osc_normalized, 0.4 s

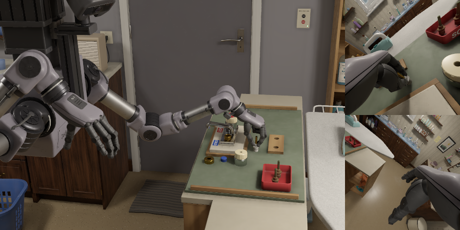R 305 -370 416, 0 0 -100, 100 0 0, 96, tips 15 -12 123, 26 105 124, 5 106 125, -16 106 122, -40 102 103. L 645 434 48, 8 0 -100, -100 1 -8, 4, tips 15 -38 124, 21 -59 126, 5 -55 125, -11 -40 62, -27 -38 56. Base. Camera 728 -1313 927, -21 89 -40, 98 21 -4

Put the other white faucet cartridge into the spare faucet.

[0.000, 0.000, 0.000, 0.000, 0.000, 0.000, -1.00, 0.000, 0.000, 0.000, 0.000, 0.000, 0.000, 0.000, 0.000, 0.000, 0.000, 0.000, 0.000, 0.000, 0.000, 0.000, -0.017, -0.003, 0.119, 0.000, 0.000, 0.000, 1.00, 0.000, 0.000, 0.000, 0.000, 0.000, 0.000, 0.000, 0.000, 0.000, 0.000, -0.006, -0.021, -0.001, -0.006, -0.018, 0.000, 0.000, 0.000]
